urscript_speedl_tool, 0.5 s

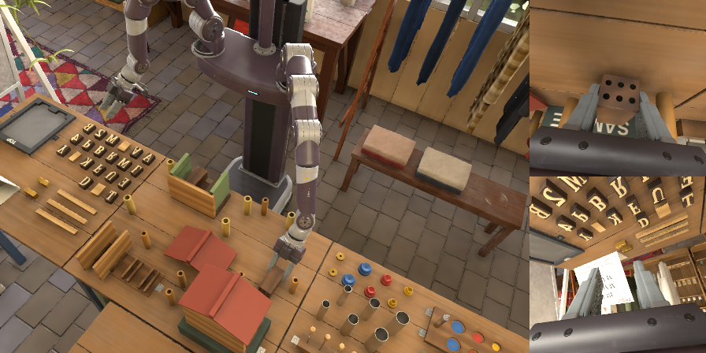R -524 1121 1129, -57 71 -41, 58 0 -81, 44. L 128 1322 592, -33 80 -50, 83 0 -56, 48. Base. Camera 1352, 5 80 60, 100 -6 0

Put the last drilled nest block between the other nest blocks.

speedl(in_tool([0.000, 0.000, 0.000, 0.00, 0.00, 0.00]), a=5) # right
rq_move(136) # right
speedl(in_tool([-0.053, -0.011, -0.082, 0.02, 0.01, -0.04]), a=5) # left
rq_move(148) # left
set_base([0.000, 0.000, 0.000])
